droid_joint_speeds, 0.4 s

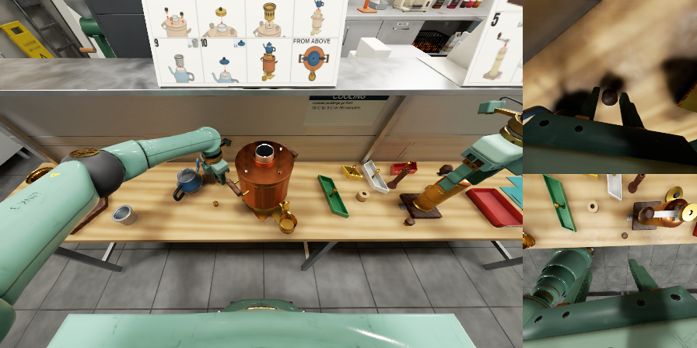R joints 133 87 -119 114 134 -118 55, 378 -451 281, -2 -1 -100, 20 -98 0, 66. L joints 77 19 -96 55 105 -82 18, 577 171 25, -1 -1 -100, -70 -72 1, 36. Torso joints 321. Base. Head 0 52. Camera 148 0 600, 62 0 -78, 0 -100 0

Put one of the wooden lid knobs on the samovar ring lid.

[0.00, 0.00, 0.00, 0.00, 0.00, 0.00, 0.00, 0.40, 0.00, -0.01, 0.00, -0.02, 0.00, 0.00, -0.01, 1.00, 0.000, 0.000, 0.000, 0.000, 0.00, 0.00]
